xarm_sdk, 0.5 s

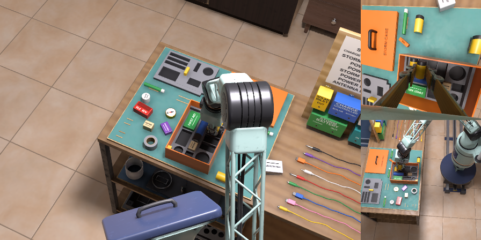R 760 162 891, 19 -6 -98, -95 23 -20, 32. Base. Camera -346 174 2612, 54 6 -84, 18 -98 4
arm.set_servo_cartesian([760.4, 162.0, 891.3, -168.4, -0.5, -103.8])
arm.set_gripper_position(153)
base.move(0.0, 0.0, 0.0)

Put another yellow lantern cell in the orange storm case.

arm.set_servo_cartesian([760.6, 162.1, 865.9, -168.2, -0.4, -103.8])
arm.set_gripper_position(116)
base.move(0.0, -0.1, 0.0)
